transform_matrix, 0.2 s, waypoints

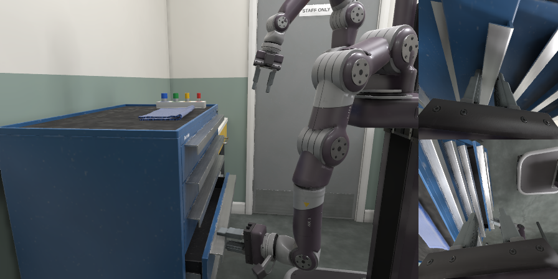R 345 -78 1047, 23 8 -97, -97 -4 -23, 40. L 449 243 636, 95 -31 -9, 9 -3 100, 26. Base. Camera 374 914 1071, 16 -96 -21, -99 -16 -1
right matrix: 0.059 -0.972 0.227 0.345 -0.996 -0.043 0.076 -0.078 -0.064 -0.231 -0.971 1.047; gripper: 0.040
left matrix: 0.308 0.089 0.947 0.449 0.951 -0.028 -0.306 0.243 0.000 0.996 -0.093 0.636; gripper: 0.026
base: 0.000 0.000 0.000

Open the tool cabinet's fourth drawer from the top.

right matrix: 0.061 -0.973 0.222 0.345 -0.996 -0.045 0.074 -0.078 -0.062 -0.226 -0.972 1.047
left matrix: 0.305 0.098 0.947 0.357 0.952 -0.032 -0.304 0.248 0.001 0.995 -0.103 0.636; gripper: 0.000
